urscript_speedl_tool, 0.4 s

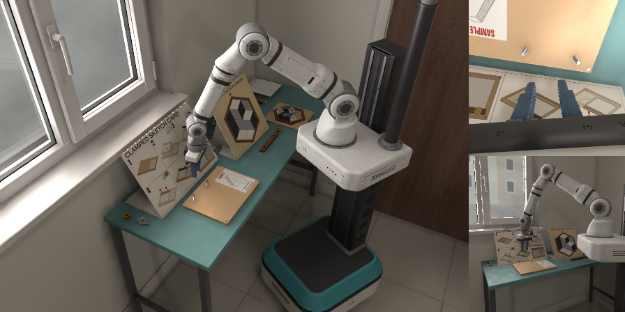R -164 1110 1281, -8 100 3, -26 1 -97, 30. Base. Camera 1231, -1 63 78, 100 1 0

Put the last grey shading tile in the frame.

speedl(in_tool([-0.100, 0.240, 0.050, 0.09, -0.30, 0.56]), a=5)
rq_move(186)
set_base([0.000, 0.000, 0.000])
